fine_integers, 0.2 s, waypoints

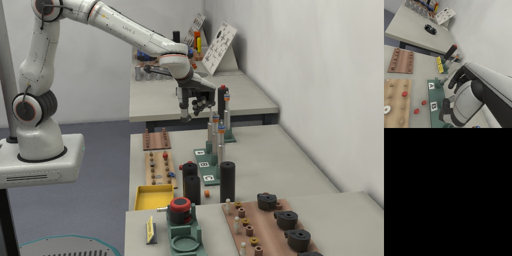R 601 -37 190, 3 2 -100, 60 80 4, 19, tips 24 38 155, 24 95 157, 9 62 105, -14 56 92, -30 55 84. Base. Camera 425 -1483 701, 11 93 -35, 99 -13 -3
60130,-3655,18992,9857,29601,516,1931,2379,3785,15461,2391,9541,15656,876,6150,10480,-1403,5632,9233,-3013,5523,8354,0,0,0

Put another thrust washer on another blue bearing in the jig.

47646,-3002,10326,9239,29898,458,1973,2370,3801,15461,2380,9519,15643,873,6166,10363,-1407,5714,9288,-2960,5531,8406,36,-3,1
